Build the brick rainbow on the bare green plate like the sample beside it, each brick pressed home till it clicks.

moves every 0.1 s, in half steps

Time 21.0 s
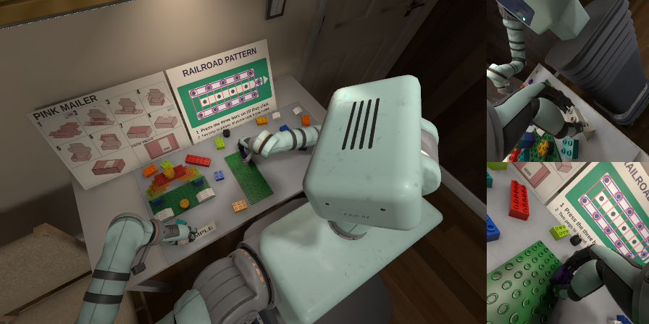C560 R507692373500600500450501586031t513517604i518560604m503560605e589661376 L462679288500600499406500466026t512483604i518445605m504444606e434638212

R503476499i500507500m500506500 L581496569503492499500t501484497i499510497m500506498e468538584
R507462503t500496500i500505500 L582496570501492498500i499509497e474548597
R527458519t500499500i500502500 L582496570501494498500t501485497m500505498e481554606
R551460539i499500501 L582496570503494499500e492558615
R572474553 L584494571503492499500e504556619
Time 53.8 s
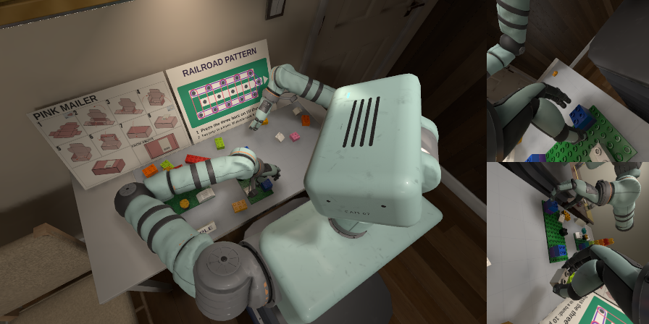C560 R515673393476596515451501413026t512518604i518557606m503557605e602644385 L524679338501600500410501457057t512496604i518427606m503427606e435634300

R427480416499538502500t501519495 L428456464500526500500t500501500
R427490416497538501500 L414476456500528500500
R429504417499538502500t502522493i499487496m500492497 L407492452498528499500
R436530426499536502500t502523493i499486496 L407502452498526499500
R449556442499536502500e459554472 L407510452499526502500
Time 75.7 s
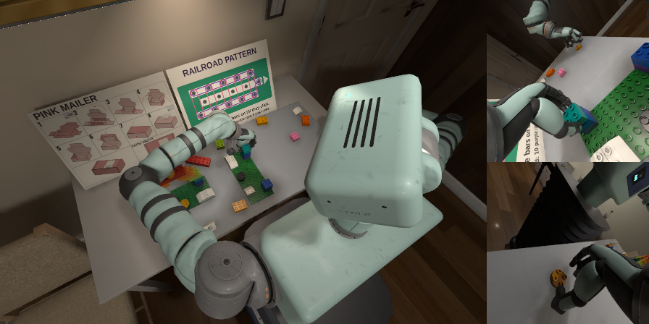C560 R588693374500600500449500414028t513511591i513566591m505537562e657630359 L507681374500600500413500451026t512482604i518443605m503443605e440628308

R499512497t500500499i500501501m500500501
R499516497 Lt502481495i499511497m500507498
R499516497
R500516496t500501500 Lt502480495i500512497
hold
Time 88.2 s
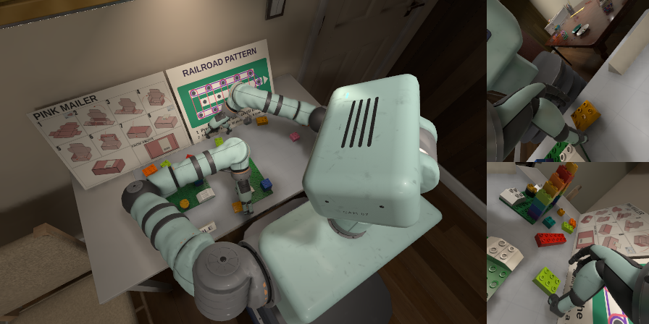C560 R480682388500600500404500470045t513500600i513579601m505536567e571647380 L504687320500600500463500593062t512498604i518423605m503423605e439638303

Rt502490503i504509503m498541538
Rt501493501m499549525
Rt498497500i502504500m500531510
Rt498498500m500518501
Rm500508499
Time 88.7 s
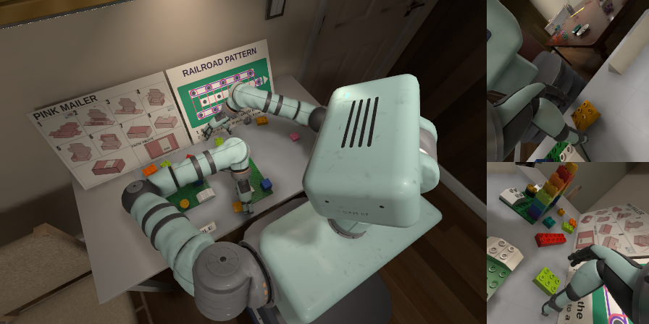C560 R480682388500600500404500470081t513490603i518589604m503584606e571647380 L504687320500600500463500593062t512498604i518423605m503423605e439638303

hold
Rt500502500i500499500m500501499 Lt500499500i500502500m500501500
R503518499t500510501i500494501m500494500 L501508498t500493500i500507500m500506500
R503552499t500516501i500489501m500488500 L499522497500502500500t500488500i500513500m500512500
R501556498t500515501i500490500m500487500 L499526497t500488500i500513500m500512500
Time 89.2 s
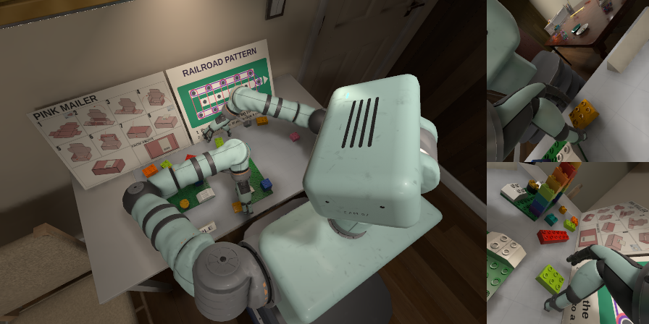C560 R480688388500600500404500470073t513498604i518582606m503583605e571649378 L504690320500600499463501593051t512492605i518430605m503428605e439640303

R501534498t500513500m500488500 L501520498t500489500i500513500m500512500
R503512499t500513500i500493499m500488500 L501510498t500490500i500507500m500511500
Rt500513500i500489500m500488500 Lt500492500i500504500m500505500
Rt500512500i500488500m500488500 Lt500502500i500499500m500505500
Rt500509500i500488500m500488500 Lt501489497i499508498m500503498
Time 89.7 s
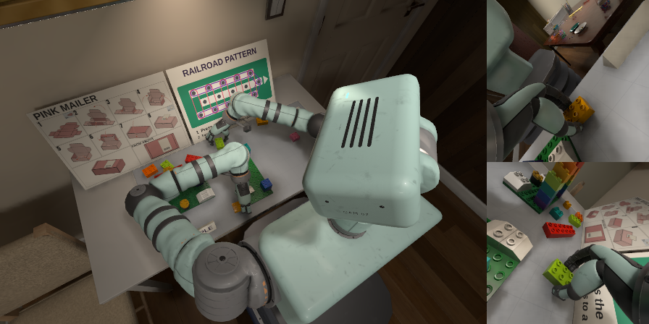C560 R480693388500600500404500470036t513517605i518567606m503565605e571652377 L504693320500600500463501593029t512482605i518440605m503441606e440642302

R501496498t500502500i500489500m500495500 Lt502477492i499516495m500507497
Rt500497500i500494500m500501500 Lt504467487i499521493m500509496
Rt500500499i500499500m500499500 Lt503470488m500510496
Rt501516496i500493498m500494498 Lt503469488i499522492m501512496
Rt503529491i500485495m500490497 L503492499t503470488
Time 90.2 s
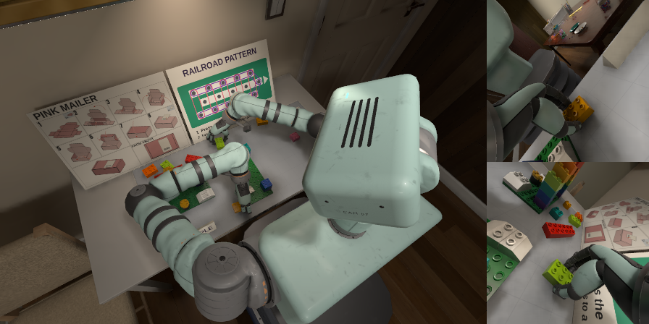C560 R480693388500600500404500470029t513519604i518559606m503560605e571652377 L504693320500600499463501593026t513480604i517442605m503442605e440642302

Rt503534487i499480493m501488496 L503488499t503471489i500522493
Rt503532487i499480493 L501470498t503473490i501519494m500510497
Ri499479493m501487496 L501444498t502476492i501517495m500509498
R501492498t503530488i500480493m500488496 L501448498t502478493i499515495m500508497
R501486498t503528489i500481494 L503474499t501481495i499513497m500507498
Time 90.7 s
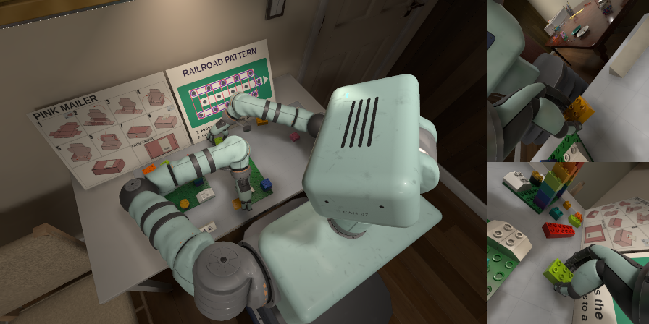C560 R480692388500600500404500470026t513521604i518559605m504559605e571651377 L504684320500600500463500593026t512481604i518442605m504442605e438635304

R501468498t502525491i499483495m500489497 Lt501484496i499512497m500506498
R503444499t502522493i499486496m500491497 Lt501485496i500511497
R503448497t502519494i499488496m500492497 Lt501486496i500510497m500505498
R503474497t502517495i499489497
R501492498t501516496m500493498 Lt502479494i499513496m500507498
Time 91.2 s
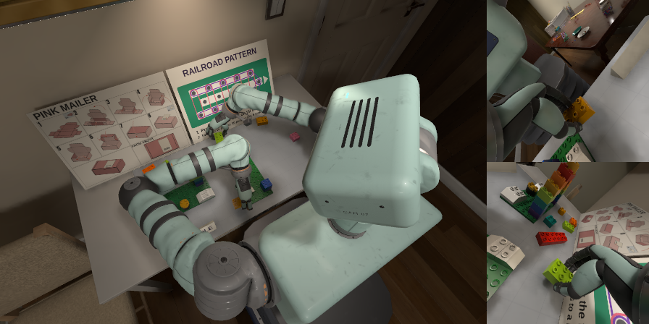C560 R480683388500600500404500471026t513520604i518559605m503559605e571647379 L504683320500600500463501593027t512482604i518443605m504442605e438635304

Lt503474492i499516495m500508497
R501496498t501520494i500488497m500492498 Lt503471490i499518494m500509497
Rt502522493i500487497 Lt503471490
L501496498
Rt502524492i499486496m501491497 L499496497t503473491
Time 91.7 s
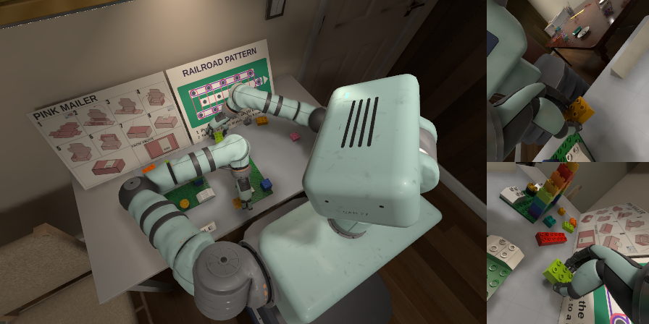C560 R480683388500600500404500470026t514520604i518559605m503559605e571647379 L504683320500600499463501593026t512481604i518443605m503442605e438635304

Ri499485496 Lt503474491i499517494
L501498498t503477493i499515496m500508498
Rt501523493m500491497 Lt502479494i500514496m500507498
Lt502480494i500513496m500506498
R503494497t501521493i500487496 Lt502483496i500512497
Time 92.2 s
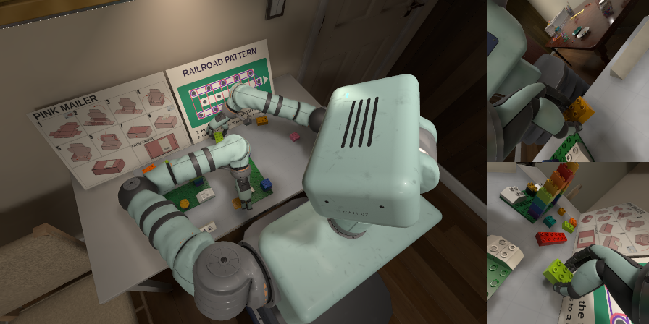C560 R480683388500600500404500470026t513520604i517559605m503559605e571647379 L504683320500600499463501593026t512481604i518443605m503442605e438635304

R506480496500498500500 Lt501484496i499511497m501505498
R512464492500494500500t501520494m500492497
R531454482500490500500t501519494i500488497 Lt502482496i500511497
R552452471500486500500t501520494 Lt502480494i500513496m500506498
R568458462500484500500t501521494 Lt502477493i500515495m500507497
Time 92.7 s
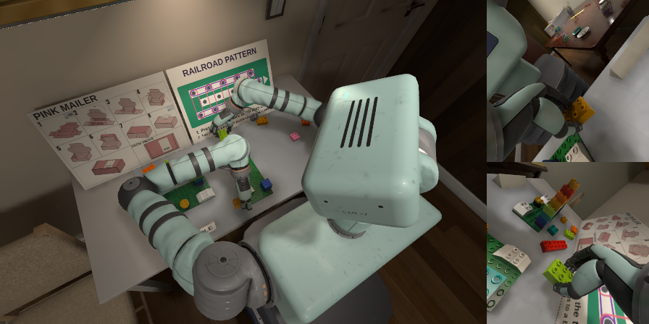C560 R486675385500600500407500464026t513520604i518559605m503559605e577645383 L504683320500600499463501593027t512481604i518443605m504442605e438635304

R579468455500484500500t501522493i499487496 Lm500508497
R582480454498484499500 Lt503476492
R577490457498484499500 Lt503475492i499516495
R555508468499488497500
R533524481499492497500 Lt503476493i499515495
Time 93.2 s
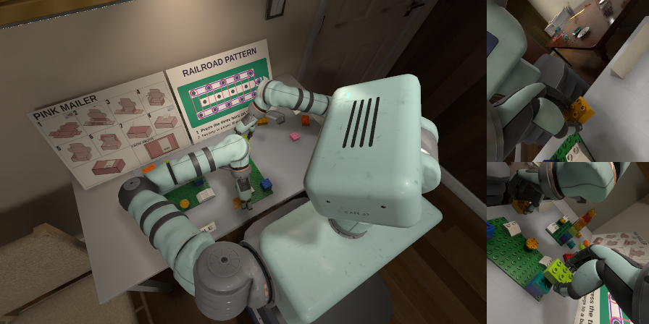C560 R505671374500600501412500452026t513520604i517559605m503559605e595645385 L504683320500600500463501593026t512481604i518443605m504442605e438635304

R516524491
R504518495i500486496 Lt503478494i499514496m500507498
R501512496e497516492 Lt502480494i499513496
R501506498500498500500 Li499512496m500506498
R501502498 Lt502482495
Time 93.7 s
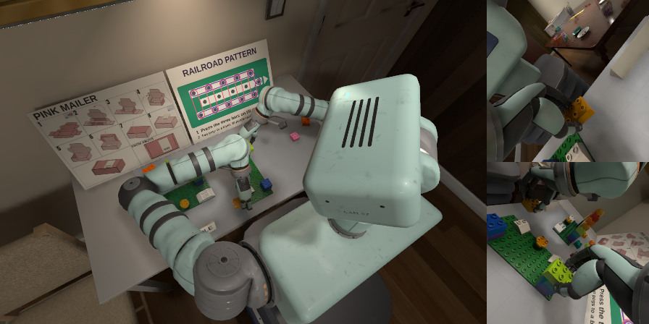C560 R507676373500600500414500450026t513520604i518559605m503559605e596649383 L504683320500600499463501593026t512481604i518443605m503442605e438635304

Lt502481495
Rt501523492m501492497 Lt502479494i499514496m500507498
Lt503478494
R501500498 Lt503477493i500515495
R499496497t502524492m500491497
